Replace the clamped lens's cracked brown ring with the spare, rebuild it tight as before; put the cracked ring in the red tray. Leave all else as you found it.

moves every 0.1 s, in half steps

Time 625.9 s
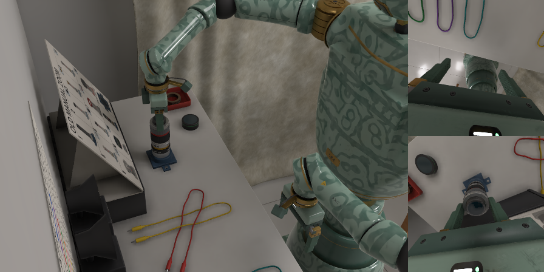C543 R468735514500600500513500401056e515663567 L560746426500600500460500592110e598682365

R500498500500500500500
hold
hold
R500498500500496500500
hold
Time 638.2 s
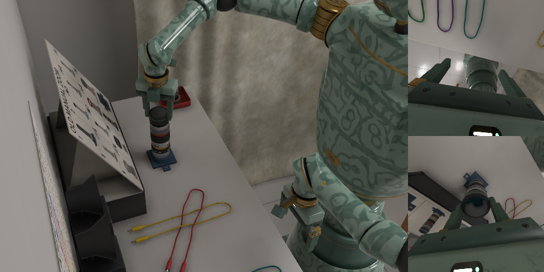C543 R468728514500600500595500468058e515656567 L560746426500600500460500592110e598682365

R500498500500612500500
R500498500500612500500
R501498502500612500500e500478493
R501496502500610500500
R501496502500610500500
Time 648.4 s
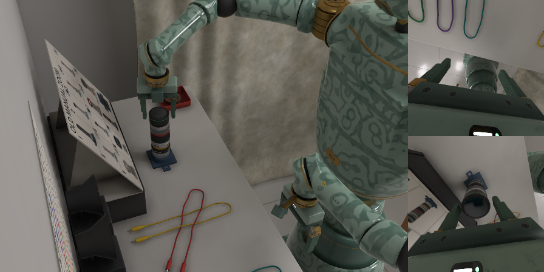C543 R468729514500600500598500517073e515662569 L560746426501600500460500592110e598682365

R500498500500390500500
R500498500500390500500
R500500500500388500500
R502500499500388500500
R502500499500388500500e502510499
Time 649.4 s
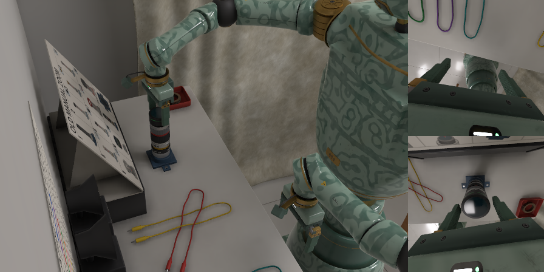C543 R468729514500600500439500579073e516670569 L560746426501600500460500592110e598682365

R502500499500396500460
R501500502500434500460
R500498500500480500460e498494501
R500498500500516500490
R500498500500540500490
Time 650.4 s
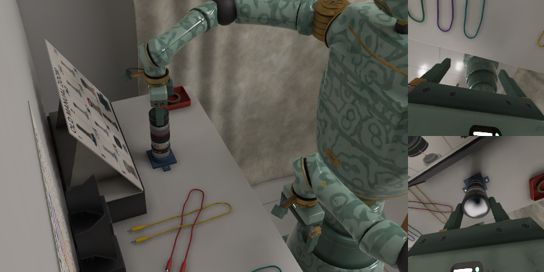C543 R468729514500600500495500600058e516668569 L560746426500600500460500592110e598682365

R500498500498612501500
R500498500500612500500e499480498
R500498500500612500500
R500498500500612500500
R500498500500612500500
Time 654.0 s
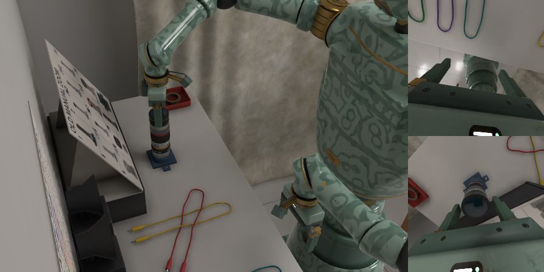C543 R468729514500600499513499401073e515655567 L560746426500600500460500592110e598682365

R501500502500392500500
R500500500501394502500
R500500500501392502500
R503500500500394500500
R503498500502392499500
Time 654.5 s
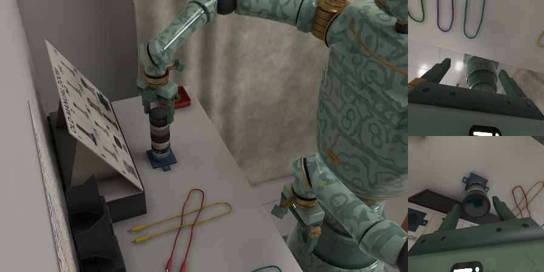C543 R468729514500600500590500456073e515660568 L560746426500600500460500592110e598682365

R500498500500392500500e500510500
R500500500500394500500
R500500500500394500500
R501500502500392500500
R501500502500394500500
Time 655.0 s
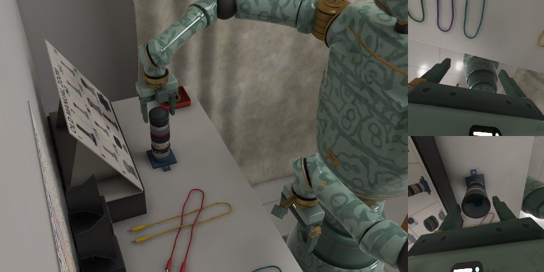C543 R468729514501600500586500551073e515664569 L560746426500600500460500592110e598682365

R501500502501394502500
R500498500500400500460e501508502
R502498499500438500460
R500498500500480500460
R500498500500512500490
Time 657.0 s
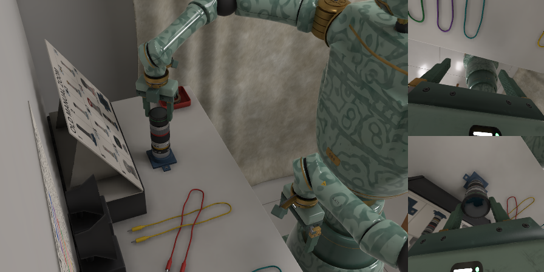C543 R468729514500600500595499468058e515660568 L560746426500600500460500592110e598682365

R500498500501556502500
R500498500501558502500
R500498500500558500500
R501498502500556500500
R501498502501556502500e499484498
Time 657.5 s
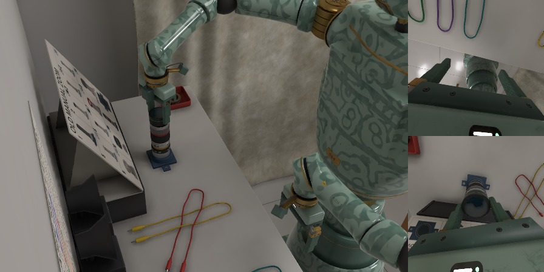C543 R468729514500600500566499425058e515659568 L560746426500600500460500592110e598682365

R500498500501558502500
R502498499500556500500
R502498499500556500500
R500498500500556500500
R500498500500556500500
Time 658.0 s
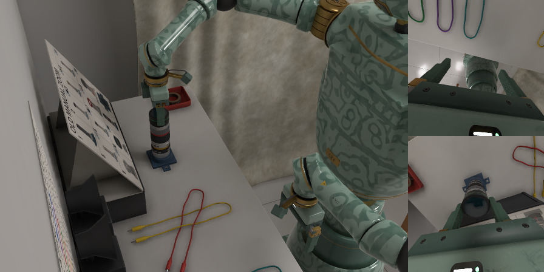C543 R468729514500600500524500403058e515656567 L560746426500600500460500592110e598682365

R500498500500558500500
R500498500500556500500
R500500500500488500500
hold
hold
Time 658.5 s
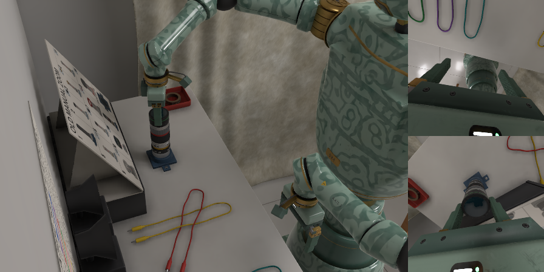C543 R468729514500600500503500400058e515656567 L560746426500600500460500592110e598682365

hold
hold
R501500502500504500500
R501500502500514500500
R500500500500520500500
R502500499500520500500
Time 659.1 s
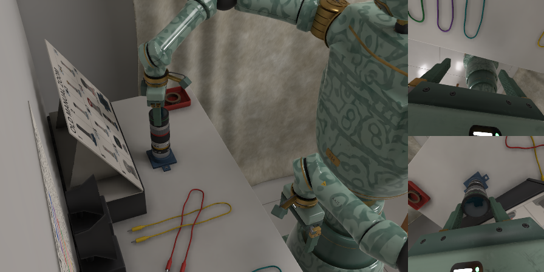C543 R468729514500600500498500400058e515655567 L560746426501600500460500592110e598682365

R502500499500514500500
R502500499500508500500
hold
hold
R501500502500504500500
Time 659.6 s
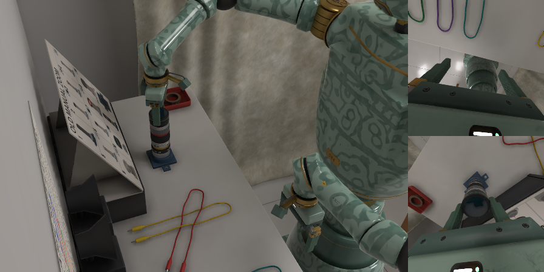C543 R468729514500600500490500400058e515655567 L560746426500600500460500592110e598682365

R501500502500508500500
hold
hold
R502500499500502500521
hold
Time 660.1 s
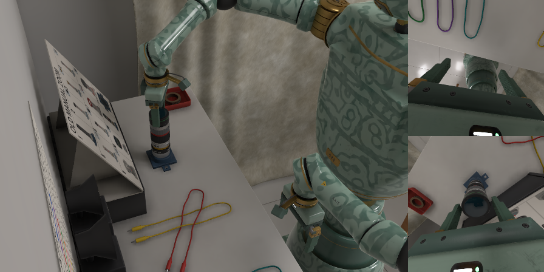C543 R468729514500600500488500401070e515655567 L560746426500600500460500592110e598682365

hold
hold
R501496502
R501488502
R500478500
R500460500
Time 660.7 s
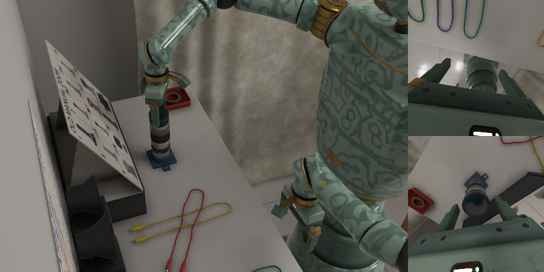C543 R468727514500600500487500401079e515654567 L560746426500600500460500592110e598682365

R503444500500500500510
R514438505
R527440509
R546446518
R564454524
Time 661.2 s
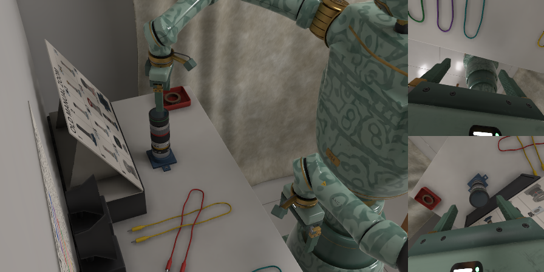C543 R472714515500600500487500401089e518647573 L560746426501600501460500592110e598682365

R573460527e534476555
R571466527
R556474520
R537484512
R518494507
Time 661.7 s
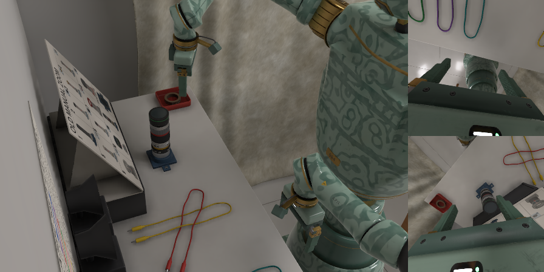C543 R489704522499600500487500401089e525644585 L560746426500600501460500592110e598682365

hold
hold
hold
hold
hold
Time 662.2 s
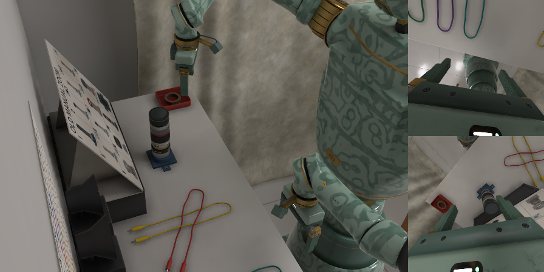C543 R489704522500600500487500401089e526644585 L560746426500600500460500592110e598682365

hold
hold
hold
hold
hold
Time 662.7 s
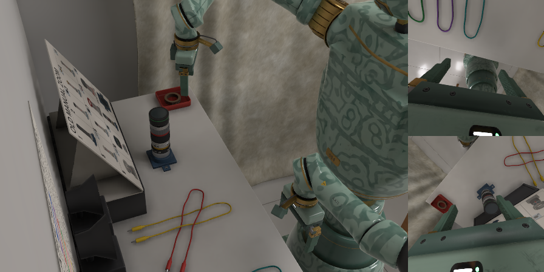C543 R489704522500600500487500401089e526644585 L560746426500600500460500592110e598682365

done
